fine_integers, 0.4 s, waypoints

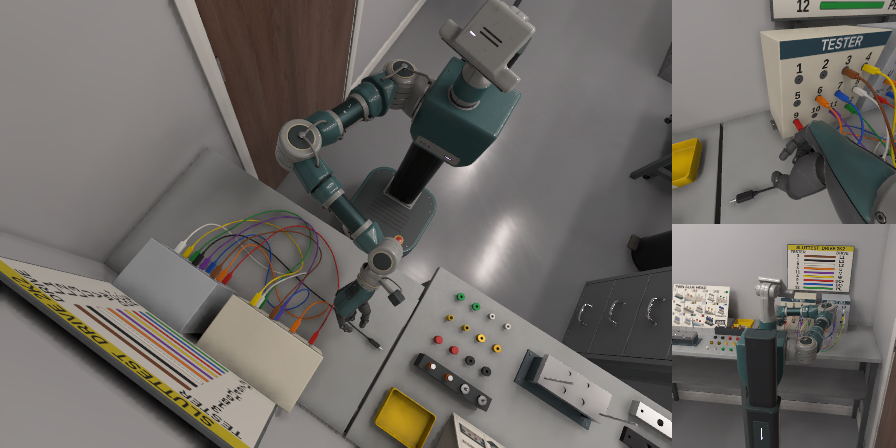R 636 84 86, 34 48 -81, 78 -62 -4, 9, tips 15 30 124, 15 64 125, 7 44 74, -10 40 66, -22 39 60. Base. Camera 704 -1 1003, -28 -11 -95, -55 84 6
63569,8364,8580,-24612,-11753,-7806,859,1502,3010,12445,1525,6359,12505,669,4379,7395,-1014,4005,6599,-2152,3870,5972,0,0,0

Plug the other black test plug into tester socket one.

62387,11880,6290,-20703,-16506,-6725,838,1488,3018,12445,1560,6305,12505,664,4385,7411,-1018,4003,6606,-2124,3874,5982,7,8,-1
